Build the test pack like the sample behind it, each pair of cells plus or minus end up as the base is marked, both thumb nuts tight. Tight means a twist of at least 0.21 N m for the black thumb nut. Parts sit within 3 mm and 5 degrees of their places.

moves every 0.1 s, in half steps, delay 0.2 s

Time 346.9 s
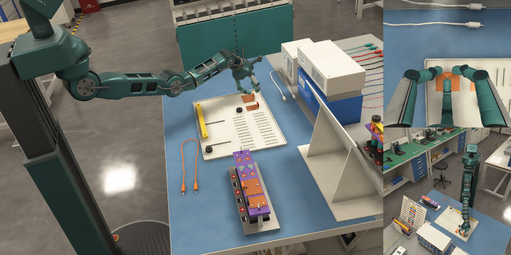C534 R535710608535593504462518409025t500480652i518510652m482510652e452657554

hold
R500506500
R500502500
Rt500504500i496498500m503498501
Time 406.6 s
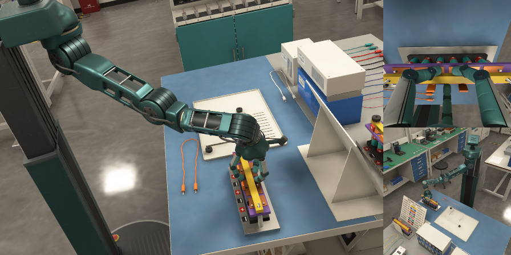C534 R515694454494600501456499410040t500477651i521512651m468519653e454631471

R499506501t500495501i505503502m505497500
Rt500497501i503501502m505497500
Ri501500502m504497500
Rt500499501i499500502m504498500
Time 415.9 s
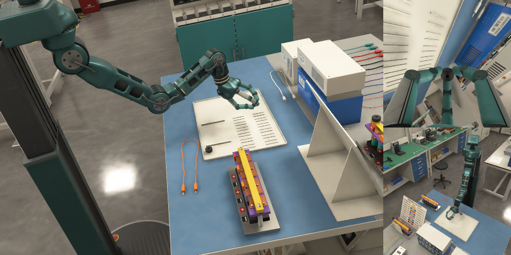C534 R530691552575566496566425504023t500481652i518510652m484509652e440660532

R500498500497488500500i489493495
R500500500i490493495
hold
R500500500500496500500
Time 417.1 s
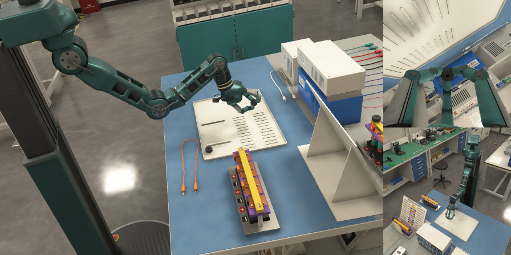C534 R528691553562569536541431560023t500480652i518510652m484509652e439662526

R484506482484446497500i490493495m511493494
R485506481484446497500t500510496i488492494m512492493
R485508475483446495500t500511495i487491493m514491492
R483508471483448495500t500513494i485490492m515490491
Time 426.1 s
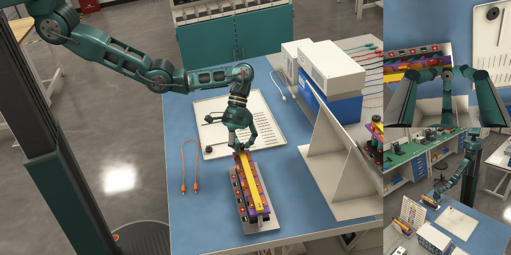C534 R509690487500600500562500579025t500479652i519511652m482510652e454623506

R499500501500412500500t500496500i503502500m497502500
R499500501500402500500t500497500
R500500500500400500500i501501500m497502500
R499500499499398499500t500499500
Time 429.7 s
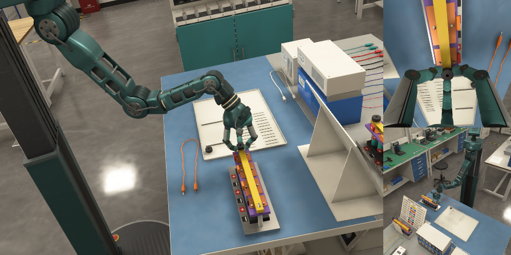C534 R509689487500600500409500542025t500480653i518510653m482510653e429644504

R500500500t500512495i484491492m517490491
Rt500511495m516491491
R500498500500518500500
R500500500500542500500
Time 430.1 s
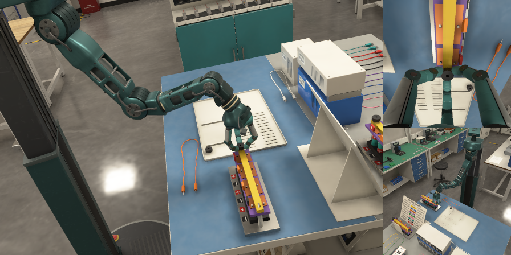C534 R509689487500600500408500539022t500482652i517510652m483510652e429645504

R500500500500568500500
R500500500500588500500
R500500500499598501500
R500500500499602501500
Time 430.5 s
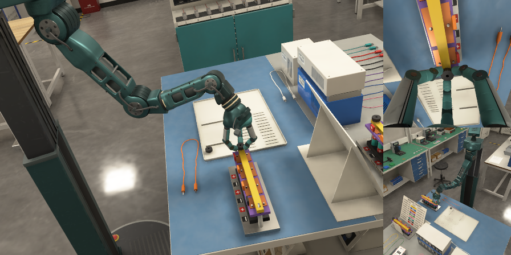C534 R509689487500600501428499569022t500482652i517510652m483510652e433643506

R501500501500600500500
R501500501500600500500
R501500501500600500500
R501500501500600500500t500509496i487493493m513492493
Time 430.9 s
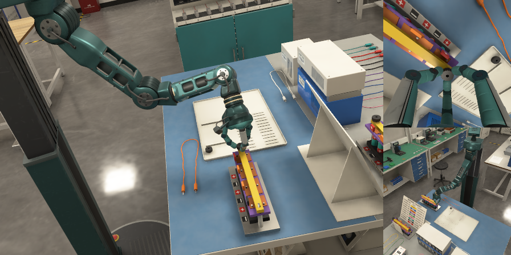C534 R509689487500600500492500600022t500482652i517510652m483510652e443635508

R501498501500588500500t500504499i495497498m506497498
R501498499501568501500t500499500i501500500m499500500
R501500499501522501500
R501500501501474501500t500498500i501501500m499501500
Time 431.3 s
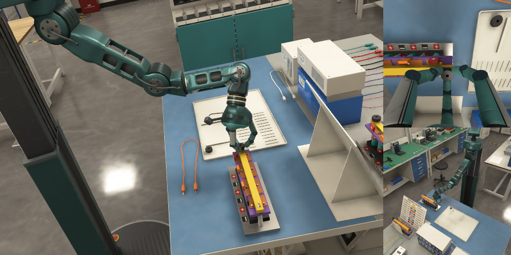C534 R509689487501600499550500587023t500481652i517510652m483510652e452626507

R501500501501434499500t500498500i501501500m498501500
R501500501501412499500t500497500i502501500m497502500
R499502501500402500500t500497499i502501499
R499500501500400500500t500498500
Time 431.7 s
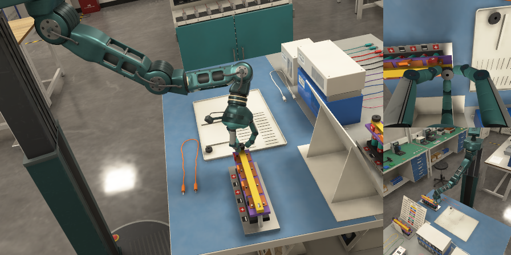C534 R509689487500600500534499594029t500478652i520512653m481511652e448631508

R499500499500400500500t500498500i501501500m499501500
R499500499499400499500t500500501i500500501m501500501
R499502499499400499500t500503501i497498501m503498501
R499502499501400499500m504498500
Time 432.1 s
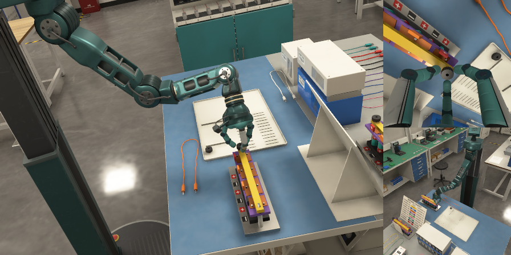C534 R509689487499600501463499593033t500475652i522513652m479512652e436640507

R499500499501414499500t500505500i495497500m505497500
R499500499499434499500t500506500i495497500m505497500
R500500500499478499500t500506500i499499500m501500500
R500500500500524500500t500504498i494496497m506496497
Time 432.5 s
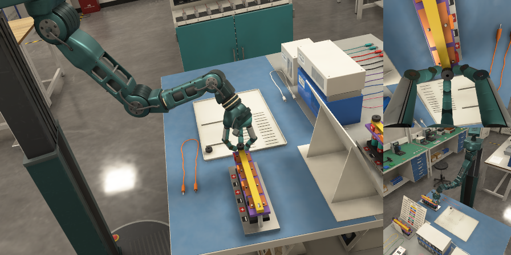C534 R509689487500600501417499556026t500479653i519511653m482511653e431644505

R500502500501564501500t500508495i487493493m513492493
R500502500501588501500t500513492i482490489m518489489
R500500500500598500500t500512494i483490490
R500500500500602500500m517491491
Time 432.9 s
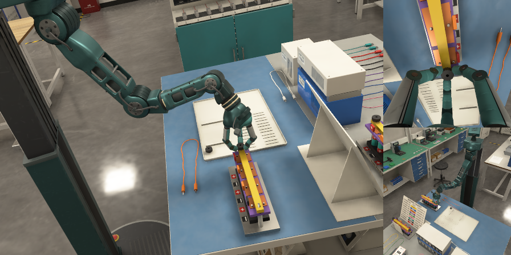C534 R509689487500600501428499569023t500481652i517510653m483510653e433643506

R500498500500602500500i484491491
R500498500499602501500
R501498501499600501500
R501498501500598500500t500510496i486492493m514492493
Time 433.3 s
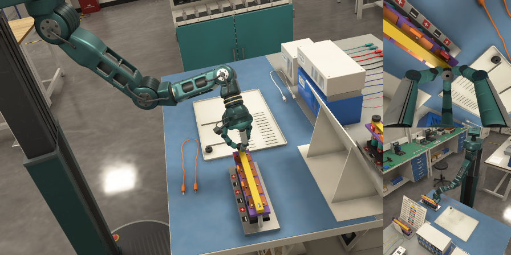C534 R509689487501600501483499599022t500481652i517510652m483510652e440637508

R500498500500586500500t500504498i494497497m506497497
R500498500500568500500t500499500i501500500m499500500
R500498500500524500500
R500498500501474501500t500499500i501501500m499501500
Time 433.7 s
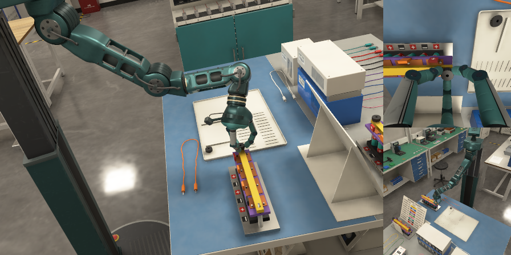C534 R509689487500600500555500584023t500481652i518510652m483510652e454624506

R500500500501434501500t500498500i501501500m498501500
R500500500500412500500t500496500i503502500m496502500
R500500500499402499500t500495500i504502500m496502500
R500500500499400499500t500497500i503501500
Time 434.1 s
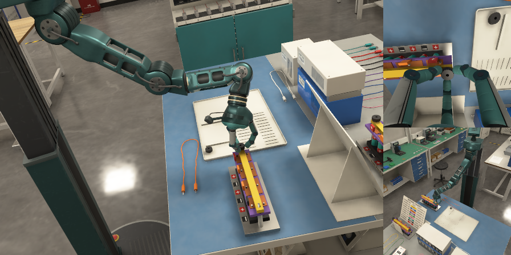C534 R509689487500600501534499594028t500478652i520511653m481511653e448630508

R500502500500398500500
R499502499500398500500t500502500i498499500m502499500
R499500499501400499500t500505500i495497500m505497500
R497500500501402499500t500505500
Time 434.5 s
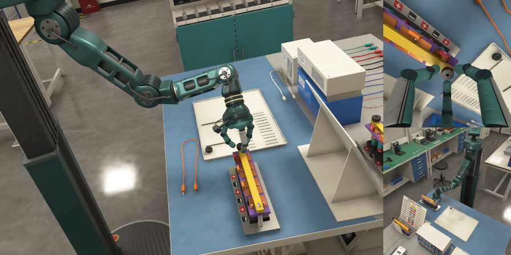C534 R509689487499600500463499593035t500474652i523513653m478513653e436640507

R499500499499414499500t500505500i495497500m505497500
R499500499499430499500t500505500i495497500m505497500
R500500500500458500500t500501500i497498499m503498499
R501500499501484499500t500505497i491495495m509495495
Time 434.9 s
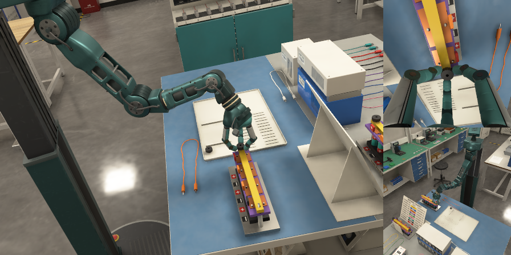C534 R509689487500600500414500550025t500480653i518511653m482510653e430644505

Rt500510495i486492492m514492492
Rt500509496i487493493m513493493
R500498500500502500500
R500500500500518500500
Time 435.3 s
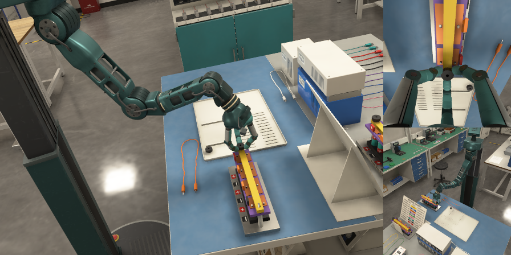C534 R509689487500600500408500539023t500481652i517510653m483510653e429645504

R500500500500542500500
R500500500499568501500
R500500500500588503500
R500500500500598500500m513493493
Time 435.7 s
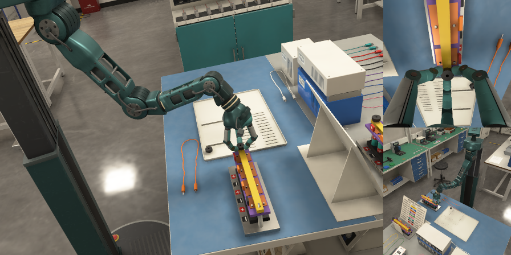C534 R509689487500600501414500552023t500481652i517510652m483510653e430644505

R500500500500602500500t500510495i486492492m515492492
R500500500500602500500t500511495i484491492m516491491
R500500500499600501500t500512494i484491491m517490490
R501498501499600501500t500511495
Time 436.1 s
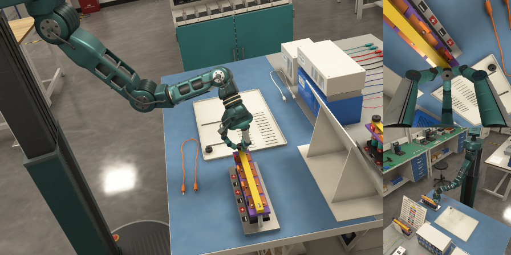C534 R509689487500600501474499597022t500481652i517510652m483510652e440637508

R501498501500600500500t500510496i486492493m514492493
R501498499500586500500t500504498i494497497m506497497
R501498499500568500500t500499500i501500500m499500500
R500498500501522501500
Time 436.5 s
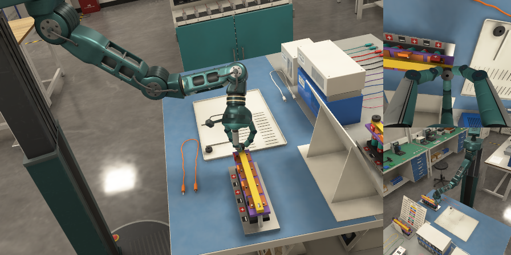C534 R509690487500600500537500593022t500481652i517510652m484510652e449629507

R500500500503474500500t500498500i501501500m499501500
R501500501501434499500t500498500i501501500m498501500
R500500500500412500500t500496500i503502500m496502500
R499500501500402500500t500496500i503502499m496502500
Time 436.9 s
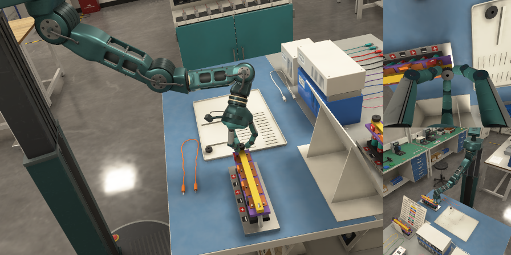C534 R509689487500600501549499587027t500479652i519511653m482511653e451628507

R499500501499400499500
R500500500499398499500i501501500
R499500499500400500500t500501500i499499500m502499500
R499502499500400500500t500504500i496498500m505497500
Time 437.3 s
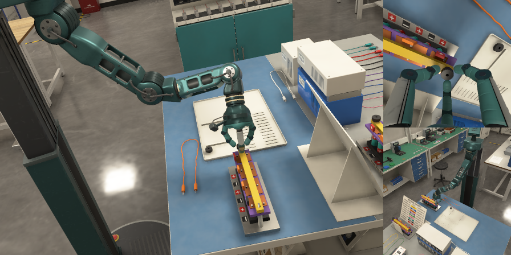C534 R509689487500600500480500598035t500474652i522513652m478513653e439638508

R499502499501400499500t500504500
R499500499500414497500t500504500i496498500m505497500
R500498497500434497500t500504500i496498500m505497499
R500500500500478500500t500504500i501500500m501500499
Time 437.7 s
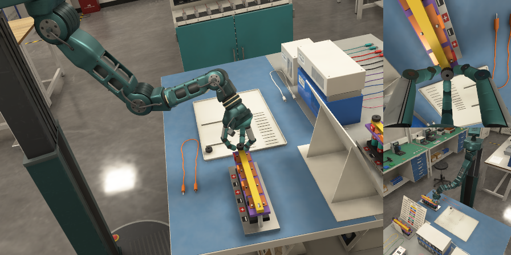C534 R509689487499600501420499561027t500478652i519511652m482511653e430644505

R499502499500526500500t500502499i497498498m504497498
R500502500500564500500t500506497i490495495m511494494
R499502499501588501500t500510494i484491492m517490491
R500500500500600500500t500512494i484491492m518490490
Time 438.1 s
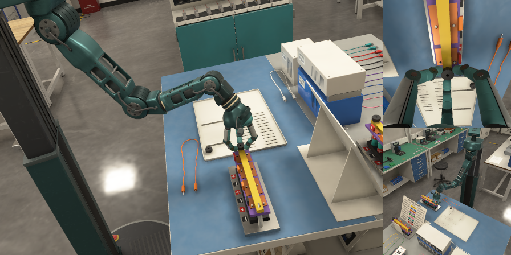C534 R509689487500600500418500557025t500480652i518511652m482510653e431644506

R500498500499600501500m517490491
R500498500499600501500t500511495i486492493
R500498500500600500500
R500498500500602500500
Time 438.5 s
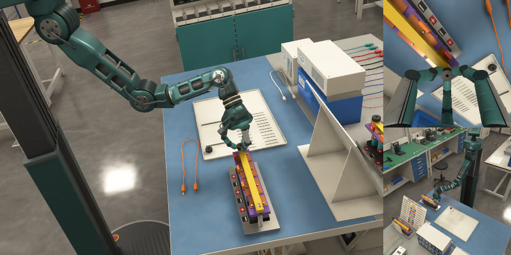C534 R509690487500600501465499594022t500481651i517510651m484509652e437640508

R501498499500600500500t500510496i488493494m514492493
R501498499500588503500t500504499i495497498m506496498
R500498500499566501500t500499500i501500500m499500500
R500498500500522500500t500499500
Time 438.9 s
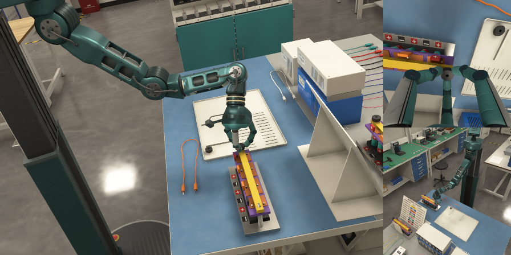C534 R509690487501600500544500590022t500481652i517510652m484509652e452626507

R500500500501474499500t500498499i501501499m499501499
R500500500501436499500t500498499i501501499m498501499
R500500500500412500500t500497500i502501500m497502500
R500500500500402500500i502501500
